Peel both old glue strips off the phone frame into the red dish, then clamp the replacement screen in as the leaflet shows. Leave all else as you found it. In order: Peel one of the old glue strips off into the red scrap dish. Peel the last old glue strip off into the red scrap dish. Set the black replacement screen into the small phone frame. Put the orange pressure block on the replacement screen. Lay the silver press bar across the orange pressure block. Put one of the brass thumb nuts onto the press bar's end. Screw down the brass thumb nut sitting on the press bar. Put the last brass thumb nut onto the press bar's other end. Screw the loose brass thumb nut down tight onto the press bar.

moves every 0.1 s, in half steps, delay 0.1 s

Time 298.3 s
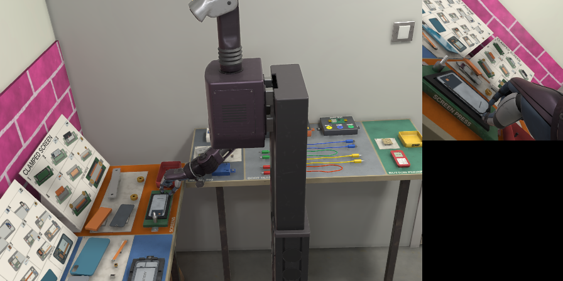C531 R435759591455589502411455504008t513524605i513554605m505536562r492534555l482533550e522698625

Rt500506500i501495500
Rt500504500i501495500
Rt500504500i501495500
Rt500505500i500495500
Rt500503499i500497499
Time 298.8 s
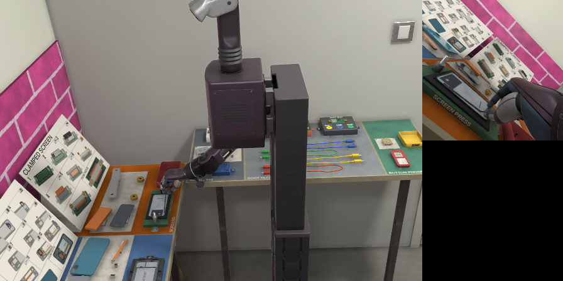C531 R435759591454589502411454504000t512532605i514548606m505536562r492534555l482533550e523698625

Rt501507497i501492497m500500498r500500498l500500498
Rm500500497
R498496498t501509497i501491497r500500497l501500498
R498490496m500500497l501500498
R498482494r500500498
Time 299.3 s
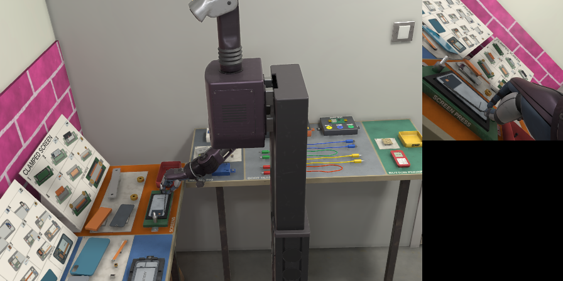C531 R435758591454589502411454504000t512533604i513547605m505536560r492534553l482533548e523698625

R500476492m500500497r500500498l500500498e495490514
R500472492
R500476492m500500497r500500498l500500498
R500482492
R498488494
